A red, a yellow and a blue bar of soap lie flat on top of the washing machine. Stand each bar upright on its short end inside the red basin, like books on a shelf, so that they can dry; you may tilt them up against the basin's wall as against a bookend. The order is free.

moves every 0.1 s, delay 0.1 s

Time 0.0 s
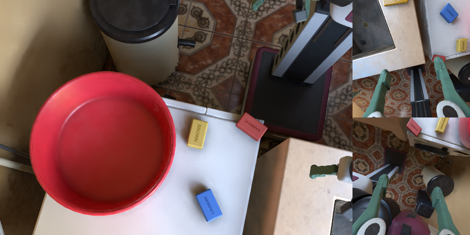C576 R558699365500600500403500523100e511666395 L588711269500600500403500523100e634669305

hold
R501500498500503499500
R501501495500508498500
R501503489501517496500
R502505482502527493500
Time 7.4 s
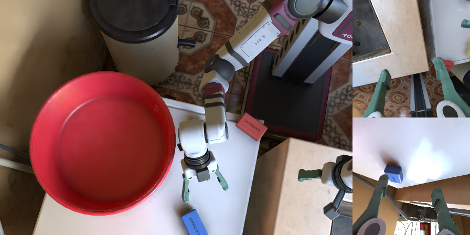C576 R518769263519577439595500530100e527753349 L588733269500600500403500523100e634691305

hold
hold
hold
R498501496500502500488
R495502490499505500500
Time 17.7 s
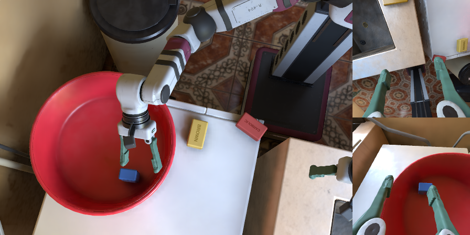C576 R477745280507567426409534523080e512719367 L588712269500600500403500523100e634671305

R544485519508510470500
R544491520510511470500
R543496520512512470500
R542502521515513470500
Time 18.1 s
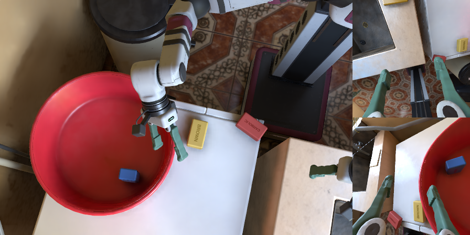C576 R496739288525569432437564543080e508715380 L588712269500600500403500523100e634671305

R541508522517514471500
R540515522518516472500
R539520523519516472500
R537523524520516473500
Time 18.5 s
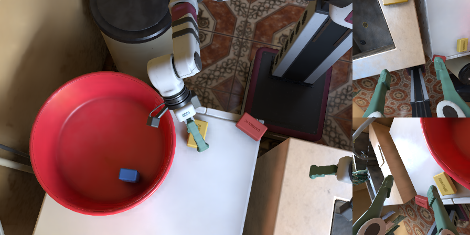C576 R514744298541571443480568571080e507711389 L588712269500600500403500523100e634671305

R536524524521516475500
R536525525522516475500
R535525526522516476500
R534525525522516478500
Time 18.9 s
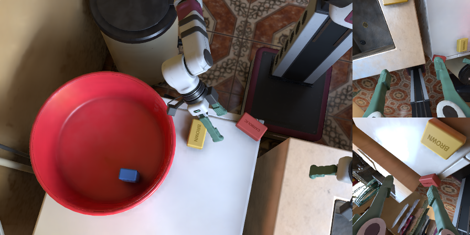C576 R530755309555569454523541588080e508714395 L588712269500600500403500523100e634671305

R534524523521515480500
R529521518517512485500
R523518511512508489500
R515513505507504494500
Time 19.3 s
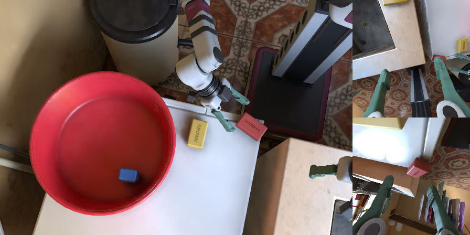C576 R544766318565565460548506588080e512722402 L588712269500600500403500523100e634671305

R508508501
R503504499501500500500
L500500500
hold
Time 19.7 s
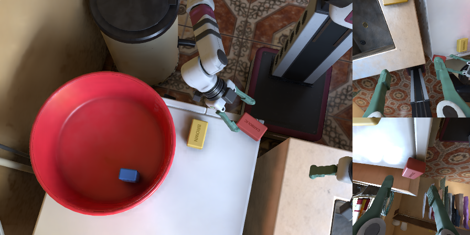C576 R547769318566564462550500586080e515729402 L588712269500600500403500523100e634671305

hold
hold
R502504499
R506509497
R510516494
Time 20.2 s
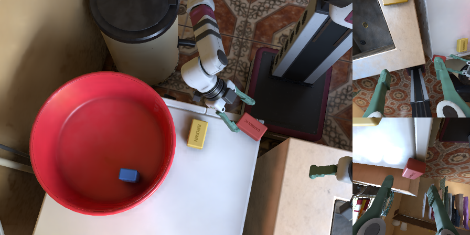C576 R547770318566565462550500587080e516730402 L588712269500600500403500523100e634671305

R513522492
R513522492
R511518494500500500460
R508513496500500500460
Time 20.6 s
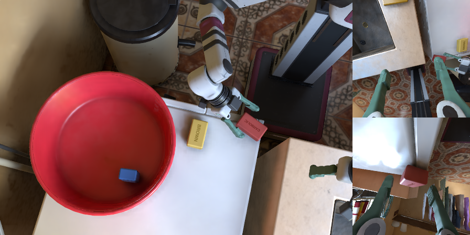C576 R552778315566564462550500587080e525744398 L588712269500600500403500523100e634670305

R505508498500500500460
R502503499
hold
R500500500500500500464
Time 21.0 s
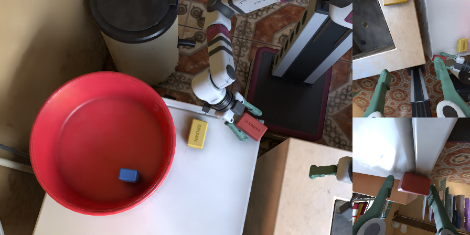C576 R555782314567564462550500587074e530749396 L588712269500600500403500523100e634670305

hold
hold
hold
hold
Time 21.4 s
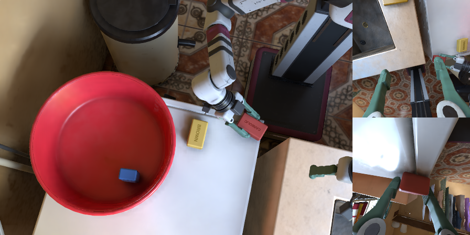C576 R555782314567564462550500587050e530749396 L588712269500600500403500523100e634670305

hold
hold
R499494500499500501500
R496487498498499503500
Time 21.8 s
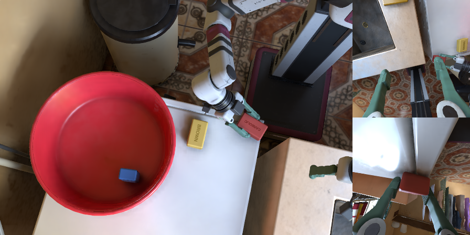C576 R555782314567564462550500587049e530749396 L588712269500600500403500523100e634670305

R490478495495495506500
R482470492491491511500
R473467489487487517500
R466467487484483520500
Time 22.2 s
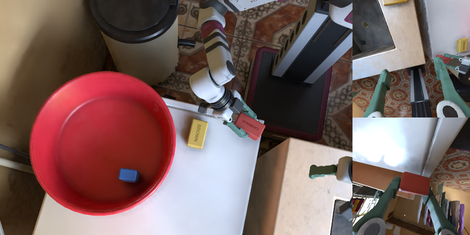C576 R550773312562568461543512590049e522741395 L588712269500600500403500523100e634670305

R462467485483482522500
R461467485484482522500
R461468486485482522500
R460468486485482522500
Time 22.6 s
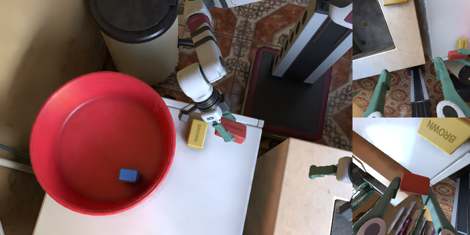C576 R533758306550576459509543590049e512725390 L588712269500600500403500523100e634670305

R459469487485482523500
R458470488485482523500
R458472488486482523500
R457474489487483523500
